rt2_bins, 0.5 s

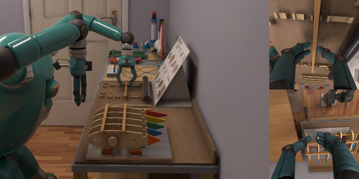R 315 -307 201, 0 0 -100, 0 100 0, 15, tips 0 -17 146, 12 15 147, -12 15 146. L 457 415 49, -2 -21 -98, 100 0 -2, 19, tips 0 18 146, 12 -17 146, -12 -18 147. Base. Camera 504 -1585 628, 0 96 -29, 100 0 1

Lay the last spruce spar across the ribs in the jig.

0 128 128 128 128 128 128 225 128 128 128 128 128 128 128 128 128 128 128 122 128 128 128 228 128 125 128 128 130 128 128 131 128 128 128 128
